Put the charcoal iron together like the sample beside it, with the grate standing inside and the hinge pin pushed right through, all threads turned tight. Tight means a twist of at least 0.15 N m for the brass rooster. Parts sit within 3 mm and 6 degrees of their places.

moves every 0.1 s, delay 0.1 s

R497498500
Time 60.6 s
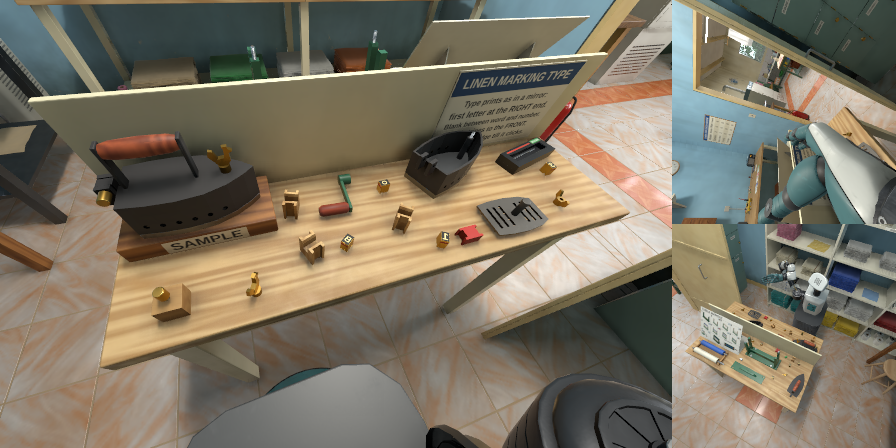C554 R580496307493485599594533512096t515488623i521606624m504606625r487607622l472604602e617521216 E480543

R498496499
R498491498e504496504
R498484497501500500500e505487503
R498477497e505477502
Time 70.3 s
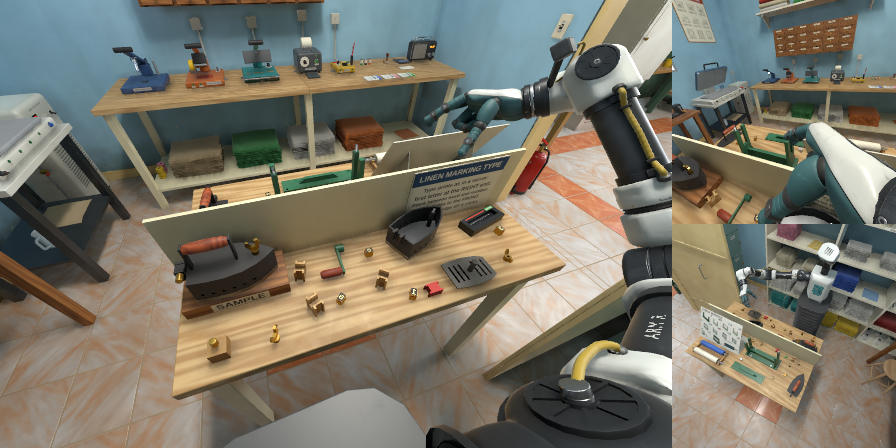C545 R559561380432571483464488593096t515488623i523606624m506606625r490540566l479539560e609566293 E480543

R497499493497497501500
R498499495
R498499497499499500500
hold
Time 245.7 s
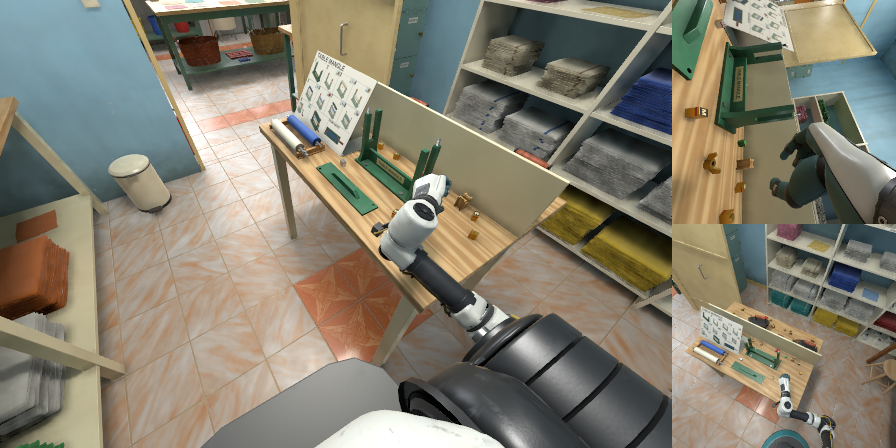C548 R569613373572562532493461592017t515524624i516569625m507544574r490540566l478539560e585618276 E471547

hold
hold
hold
hold
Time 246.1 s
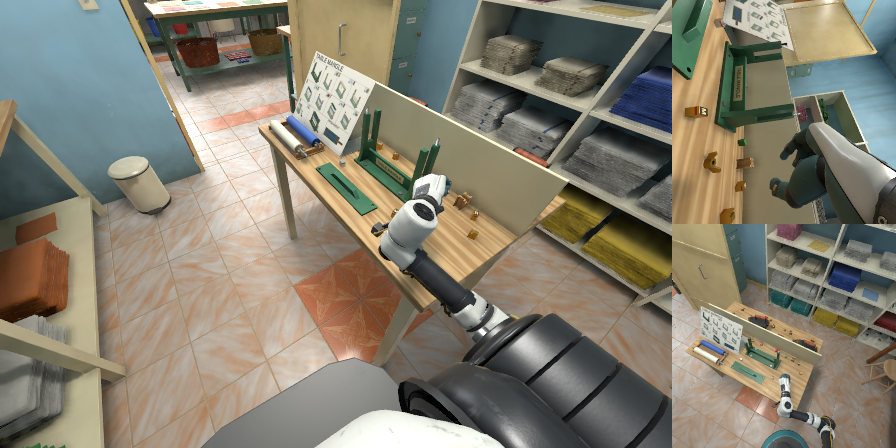C548 R568613373572562532493461592017t515524624i516569625m507544574r490540566l478539560e582618277 E471547

hold
hold
hold
hold
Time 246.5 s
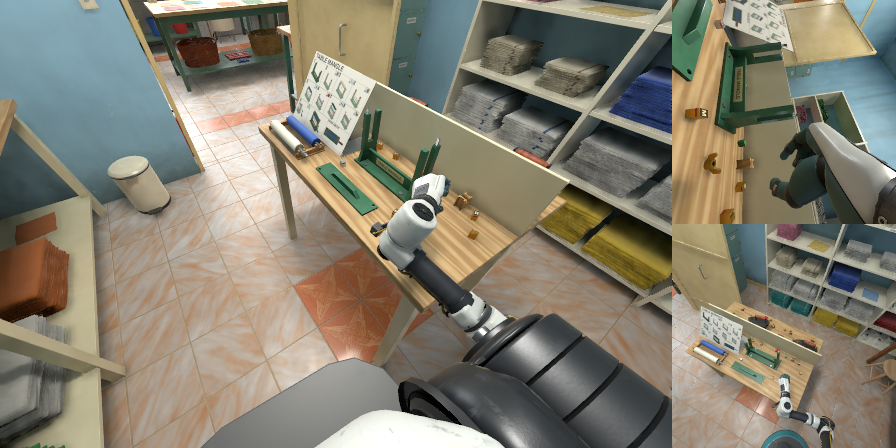C548 R568613373572562532493461592017t515524624i516569625m507544574r490540566l478539560e582618276 E471547

R504503503499503500500
R509507507497506501500
R515512512496510501500
R520514514495512502500
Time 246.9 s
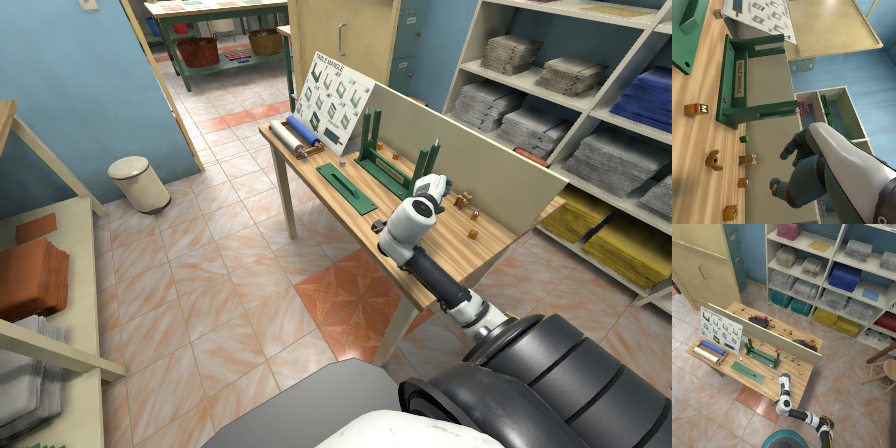C548 R572616376573563524500464593017t515524624i516569625m507544574r490540566l478539560e580618279 E471547

R523517514493514502500
R525517514493515503500
R524518512493516503500
R523516510493516503500
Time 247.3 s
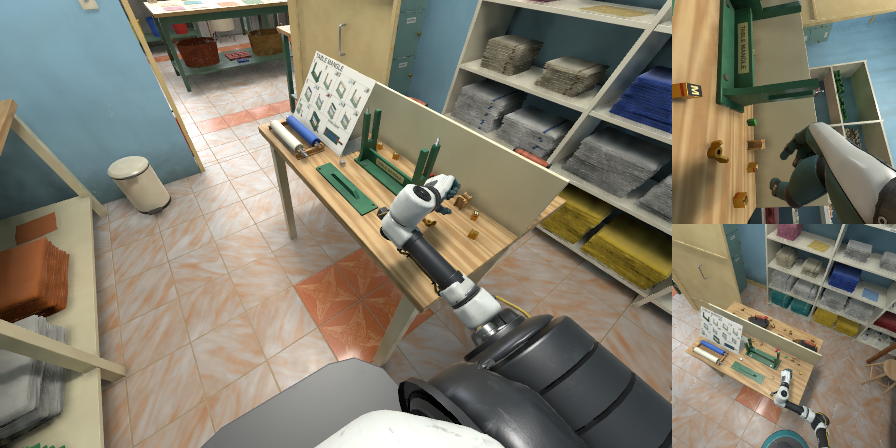C548 R582624380573568503521473594017t515524624i516569625m507544574r490540566l478539560e576617287 E471547

R521515507492516504500
R520514505492516504500
R519513503493516504500
R518513501493515504500
